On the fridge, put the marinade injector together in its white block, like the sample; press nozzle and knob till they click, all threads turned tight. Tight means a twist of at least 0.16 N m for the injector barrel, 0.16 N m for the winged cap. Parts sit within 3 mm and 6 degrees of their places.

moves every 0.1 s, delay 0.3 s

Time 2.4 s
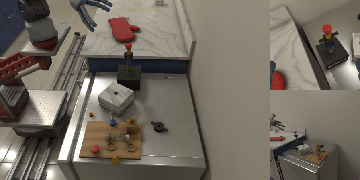C545 R460609472579556477459521412126t518426647i518574647m482574647r482426647e353517538

hold
B500497500
B500488500
B500476500
B500463501
B500453501
B501445501
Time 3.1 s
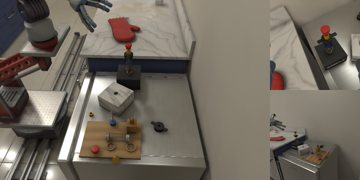C545 R459609470579556476458521412126t518426647i518574647m482574647r482426647e352517536

B501439501
B500435501
B500433501
B500434501
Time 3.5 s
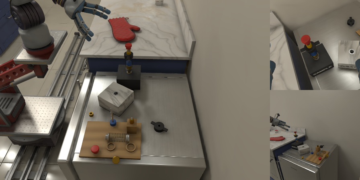C545 R459609449579556477459521411126t518426647i518574647m482574647r482426647e352517517

B500437501
B500443501
B500450501
B500460501
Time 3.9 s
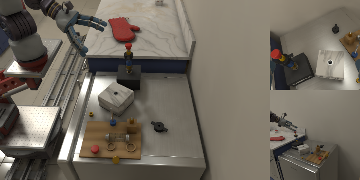C545 R457609422579556477459522411126t518426647i518574647m482574647r482426647e350517490

B500471501
B500483500
hold
hold
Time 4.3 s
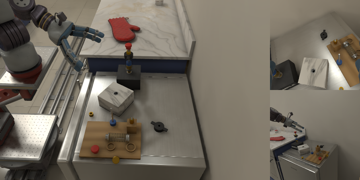C545 R456609402579556477459522411126t518426647i518574647m482574647r482426647e349517468

hold
hold
hold
hold
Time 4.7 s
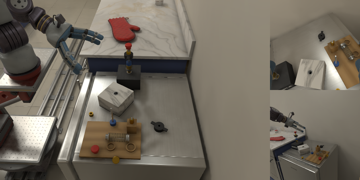C545 R456609400579556477459522411126t518426647i518574647m482574647r482426647e349517464

R501503500e501504500
R501509500e503509502
R502515500e504515503
R501518500e504519505
R501523500e505521504
R500527500e507522502
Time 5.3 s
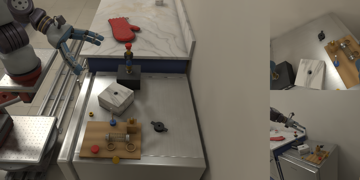C545 R456610399579556477459522411126t518426647i518574647m482574647r482426647e349519464

R500526500e507522503
R500523500e504522504
R499521500e503522505
R499521499e503522504
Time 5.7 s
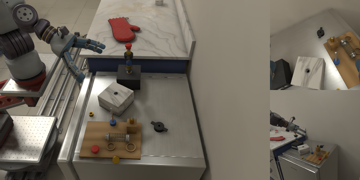C545 R457620399579556477459522411126t518426647i518574647m482574647r482426647e352527465

R500521500e504521503
R502521500e504521503
R503521500e504521502
R503520500e504522502
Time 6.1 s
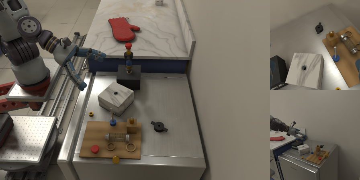C545 R457630399580556477459522411126t518426647i518574647m482574647r482426647e354537467

R504521500e504521501
R504522500e504521500
R504522500e504521500
R503520500e503521500
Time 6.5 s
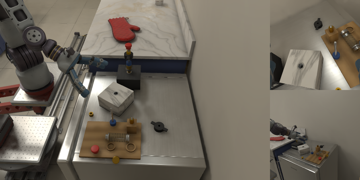C545 R458638399580556477459522411126t518426647i518574647m482574647r482426647e355546468

R503520500e503521500
R502520500e502521501
R502521500e502521500
R502520500e501521501
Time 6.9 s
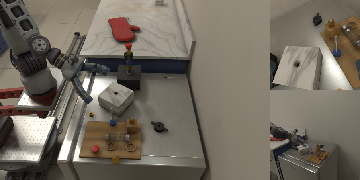C545 R459648399579556477459522411126t518426647i518574647m482574647r482426647e357555467

R501521500e501521500
R501520500e500521501
R501516500e498522503
R500511500e497518504
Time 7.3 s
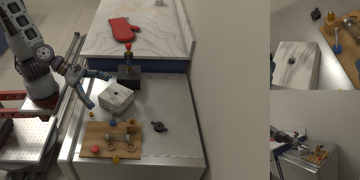C545 R460656399579556477459522411126t518426647i518574647m482574647r482426647e358564468

Re498509502
hold
hold
hold
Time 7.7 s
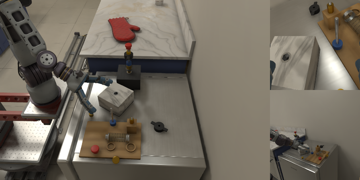C545 R460663399579556477459522411126t518426647i518574647m482574647r482426647e357572469

R506489495498497499500t500501500
R514477489497494499500t500504500i500496500m500496500r500504500
R525470480497489503500t500507500i500493500m500493500r500507500
R533471473497485508500t500509500i500490500m500490500r500510500
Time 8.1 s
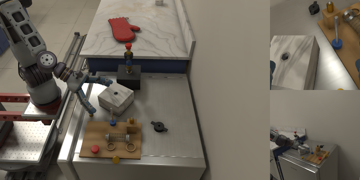C545 R460663399579556477459522411126t518426647i518574647m482574647r482426647e357573469

R537481468497483514500t500510500i500490500m500490500r500510500
R538492468497484518500t500508500i500490500m500490500r500510500
R537501469496485522500t500507500i500490500m500490500r500510500
R535509471495488523500t500505500i500489500m500489500r500511500
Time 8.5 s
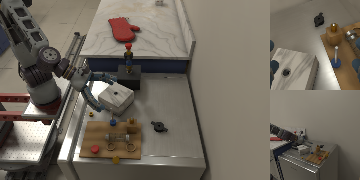C545 R470652392580559487472516405116t518434647i518566647m482566647r482434647e364572462

R530516475494492522500t500506500i500489500m500489500r500511500
R523519482495495517500t500506500i500489500m500489500r500511500
R514515489497498511500t500507500i500489500m500489500r500511500
R506508495498499505500t500508500i500496500m500496500r500504500
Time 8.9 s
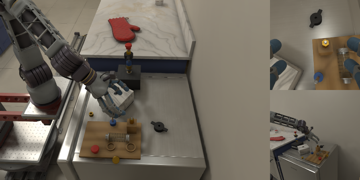C545 R485652379560580499490506401093t518444647i518553647m482553647r482447647e383574443

Rt500509500i500496500m500496500r500504500
Rt500509500i500496500m500496500r500504500
Rt500499499i500496499m500496499r500504499
Rt500512498i500476495m500476495r500524495
